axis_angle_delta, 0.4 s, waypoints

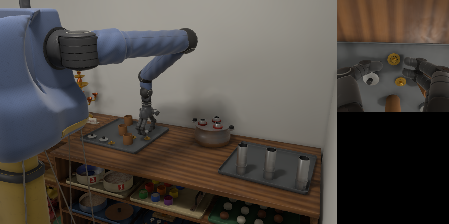R 765 -94 46, 0 0 -100, -100 6 0, 47, tips 0 -36 159, 15 34 160, -15 34 160. Base. Camera -837 -1066 823, 84 43 -32, 46 -89 -1

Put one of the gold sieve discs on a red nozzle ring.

position: -0.2 0.1 -1.6; rotation: 0.80 -0.58 0.16 0.6; gripper: 4.7; thumb: 0.0 0.0 0.0; index: 0.0 0.0 0.0; middle: 0.0 0.0 0.0
base: 0.0 0.0 0.0
